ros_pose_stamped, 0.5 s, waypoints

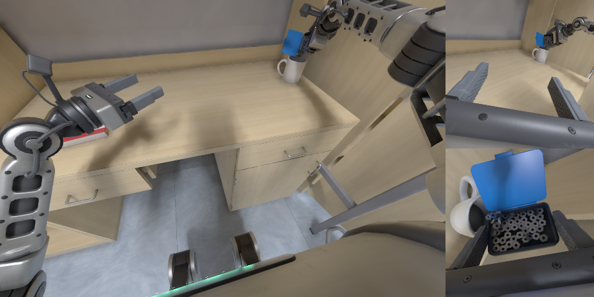R 722 -522 155, 75 -26 -61, 50 -38 78, 92. L 483 81 172, 64 -77 0, -77 -64 0, 88. Camera 114 -18 347, 62 -15 -77, -24 -97 0
right_pose: {position: {x: 0.7217, y: -0.5220, z: 0.1553}, orientation: {x: 0.778, y: 0.447, z: 0.287, w: 0.335}}
right_gripper: {position: 0.0920}
left_pose: {position: {x: 0.4832, y: 0.0809, z: 0.1715}, orientation: {x: 0.639, y: -0.301, z: 0.642, w: 0.299}}
left_gripper: {position: 0.0878}

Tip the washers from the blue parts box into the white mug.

right_pose: {position: {x: 0.7409, y: -0.5295, z: 0.1662}, orientation: {x: 0.638, y: 0.554, z: 0.290, w: 0.450}}
right_gripper: {position: 0.0815}
left_pose: {position: {x: 0.4830, y: 0.0809, z: 0.1716}, orientation: {x: 0.638, y: -0.300, z: 0.643, w: 0.299}}
